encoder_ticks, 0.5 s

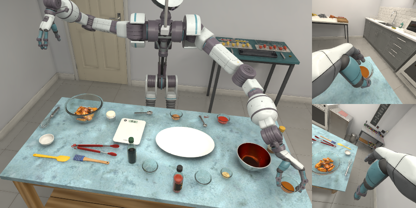R joints 111 131 -67 116 94 -86 5, 192 -740 449, 1 0 -100, 94 -34 1, 119, tips 21 -14 152, 30 130 154, 6 130 155. L joints 75 40 -71 43 33 -40 111, 989 584 82, 61 -19 -77, -30 -95 0, 70, tips 21 -13 153, 30 -103 154, 5 -103 154. Torso joints 561. Base. Camera 1627 -103 1060, -79 3 -61, 2 100 3
3311,3537,1290,3367,3122,1074,2100,119,21,-14,152,30,130,154,6,130,155,2903,2504,1239,2533,2429,1591,3305,70,21,-13,153,30,-103,154,5,-103,154,561,0,0,2048

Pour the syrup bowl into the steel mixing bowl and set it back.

3311,3537,1289,3367,3122,1074,2100,119,21,-14,152,30,130,154,6,130,155,2923,2521,1224,2562,2448,1570,3301,55,22,-31,151,29,-92,154,6,-97,153,561,0,0,2048
